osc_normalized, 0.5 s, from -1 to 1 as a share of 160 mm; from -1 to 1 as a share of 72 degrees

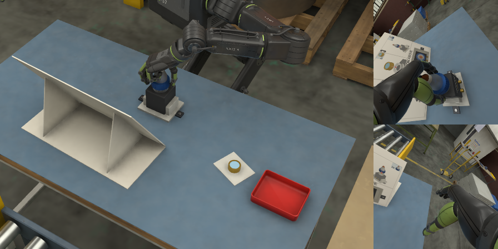R 581 -178 1192, 0 0 -100, 100 0 0, 96, tips 15 -12 123, 21 106 124, 4 106 125, -13 107 122, -28 104 102. L 393 243 979, 1 0 -100, -54 84 0, 63, tips 15 -8 124, 23 -86 125, 6 -86 125, -10 -41 66, -21 -39 59. Base. Camera 1202 1122 2069, -50 -46 -73, -70 71 2

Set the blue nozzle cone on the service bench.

[0.002, 0.000, -0.001, 0.000, 0.000, 0.000, -1.00, 0.000, 0.000, 0.000, 0.000, 0.000, 0.000, 0.000, 0.000, 0.000, 0.000, 0.000, 0.000, 0.000, 0.000, 0.000, -0.003, -0.016, 0.003, 0.009, 0.004, -0.774, -0.32, 0.000, 0.000, 0.000, 0.000, 0.000, 0.000, 0.000, 0.000, 0.000, 0.000, 0.000, 0.000, 0.000, 0.000, 0.000, 0.000, 0.000, 0.000]
